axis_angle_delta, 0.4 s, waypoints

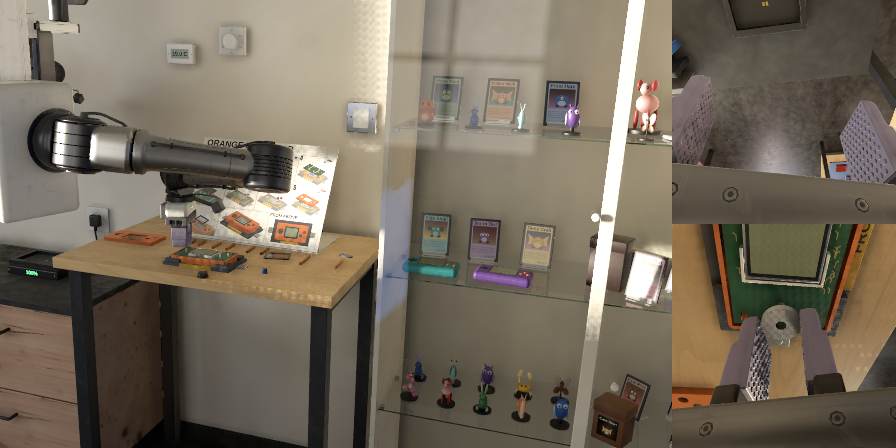R 351 -171 52, 0 0 -100, -84 -54 0, 25. L 412 443 262, 0 0 -100, 0 -100 0, 94. Base. Camera -774 -1432 527, 79 56 -25, 58 -81 3

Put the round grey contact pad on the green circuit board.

right position: 0.0 -0.1 -0.2; rotation: 0.11 0.05 0.99 0.2; gripper: 2.2
left position: 0.0 0.0 0.0; rotation: -0.90 -0.43 -0.01 0.1
base: 0.0 0.0 0.0
